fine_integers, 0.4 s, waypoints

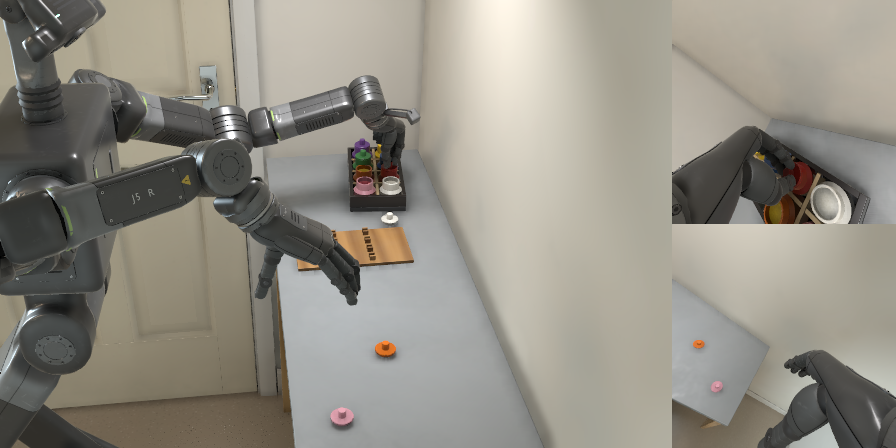R 383 -327 339, 0 0 -100, 100 0 0, 96, tips 15 -12 123, 21 106 124, 4 106 125, -13 107 122, -28 104 102. L 608 498 84, -3 1 -100, -55 -83 1, 5, tips 15 -35 124, 23 -55 125, 6 -55 125, -10 -43 56, -22 -41 51. Base. Camera 360 -1267 1030, 6 84 -53, 100 -7 -1
38332,-32718,33860,-22197,-22199,5,9600,1495,-1202,12307,2112,10563,12425,395,10632,12533,-1255,10667,12163,-2815,10435,10223,60767,49785,8355,-30063,9055,537,488,1486,-3514,12404,2330,-5468,12494,577,-5536,12512,-1045,-4285,5586,-2188,-4140,5099,0,0,0

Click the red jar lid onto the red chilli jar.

38007,-32872,33925,-22200,-22203,-25,9600,1492,-1200,12307,2113,10562,12425,393,10631,12533,-1256,10666,12164,-2816,10434,10224,60452,49596,6183,-30069,9048,575,0,1675,-5120,11801,2173,-4737,12218,557,-4812,12183,-1066,-4298,5577,-2127,-4093,5164,-3,-12,-2
